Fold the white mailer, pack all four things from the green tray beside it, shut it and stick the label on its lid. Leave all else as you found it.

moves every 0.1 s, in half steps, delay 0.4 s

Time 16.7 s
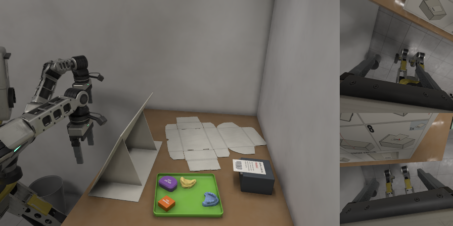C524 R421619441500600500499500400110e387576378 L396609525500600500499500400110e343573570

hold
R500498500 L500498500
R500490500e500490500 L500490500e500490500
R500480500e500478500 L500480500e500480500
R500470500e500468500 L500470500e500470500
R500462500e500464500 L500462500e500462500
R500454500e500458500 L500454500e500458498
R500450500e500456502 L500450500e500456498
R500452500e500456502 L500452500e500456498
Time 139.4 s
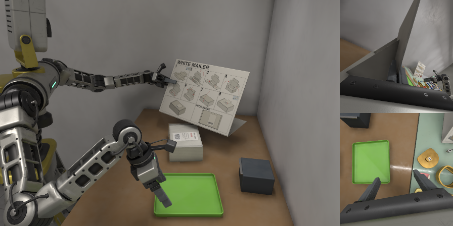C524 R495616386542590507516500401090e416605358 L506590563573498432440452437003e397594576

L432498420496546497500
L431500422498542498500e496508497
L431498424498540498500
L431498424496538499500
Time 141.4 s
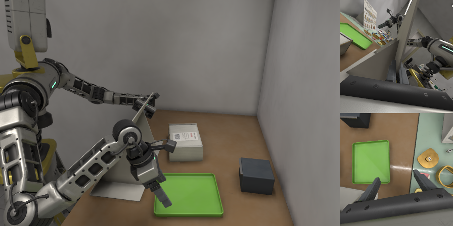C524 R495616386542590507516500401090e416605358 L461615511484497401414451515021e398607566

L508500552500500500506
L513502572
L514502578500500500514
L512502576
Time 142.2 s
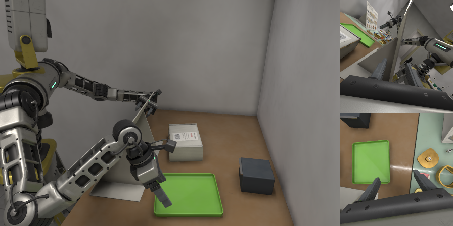C524 R495616386542590507516500401090e416605358 L464616527484497401414451515050e402603566

hold
hold
hold
hold
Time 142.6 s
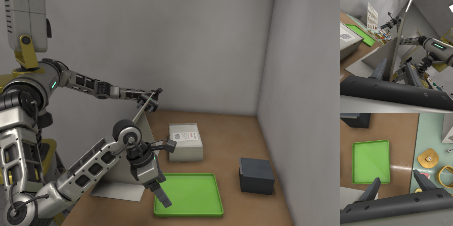C524 R495616386542590507516500401090e416605358 L464616533484497401414451515050e406600565

hold
hold
hold
hold
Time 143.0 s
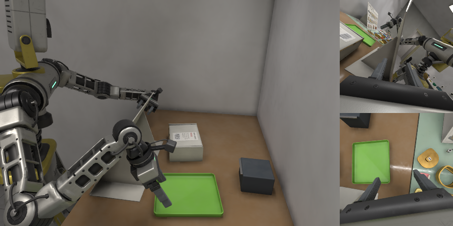C524 R495616386542590507516500401090e416605358 L464616533484497401414451515050e406600565

hold
hold
hold
hold
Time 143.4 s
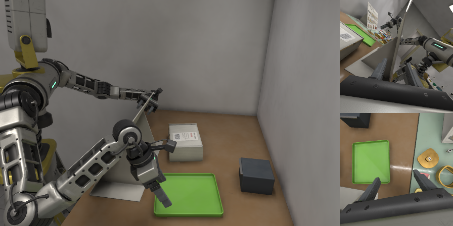C524 R495616386542590507516500401090e416605358 L464616533484497401414451515050e406600565

done
